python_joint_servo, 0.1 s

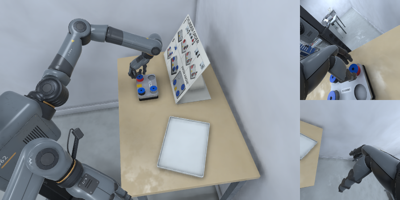R joints 82 44 -46 121 65 -111 82, 505 -3 309, 0 0 -100, 100 0 0, 96, tips 17 -13 122, 29 106 123, 6 107 125, -18 107 121. L joints 75 121 -104 89 125 -102 -160, 215 640 75, 0 1 -100, 71 71 0, 40, tips 17 -18 124, 26 -75 125, 6 -75 125, -13 -40 67. Torso joints 609. Base. Camera 725 -72 915, -34 53 -78, 89 45 -9
right.servo_j([1.434, 0.762, -0.795, 2.114, 1.134, -1.932, 1.429])
right.gripper.move(0.096)
right.move_thumb(0.017, -0.013, 0.122)
right.move_index(0.029, 0.106, 0.123)
right.move_middle(0.006, 0.107, 0.125)
right.move_ring(-0.018, 0.107, 0.121)
left.servo_j([1.303, 2.105, -1.818, 1.551, 2.183, -1.775, -2.798])
left.gripper.move(0.040)
left.move_thumb(0.017, -0.018, 0.124)
left.move_index(0.026, -0.075, 0.125)
left.move_middle(0.006, -0.075, 0.125)
left.move_ring(-0.013, -0.040, 0.067)
torso.move(0.609)
base.move(0.000, 0.000, 0.000)

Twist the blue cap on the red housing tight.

left.servo_j([1.310, 2.123, -1.793, 1.558, 2.179, -1.807, -2.788])
left.move_thumb(0.016, -0.019, 0.124)
left.move_ring(-0.013, -0.041, 0.066)
